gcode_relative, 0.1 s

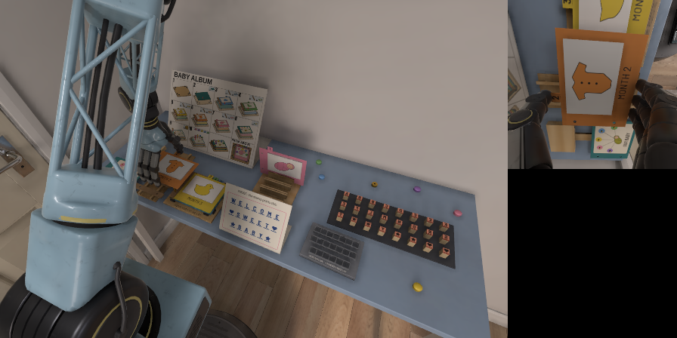R 555 275 876, -1 0 -100, -100 9 1, 143, tips 0 -84 176, 30 82 179, 0 82 178, -30 82 178. Base. Camera 51 -281 1540, 63 26 -73, 34 -94 -4

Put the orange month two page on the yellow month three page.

G91 G1 X-5.4 Y-24.4 Z-1.7 A0.0 B0.0 C0.0 S127.8
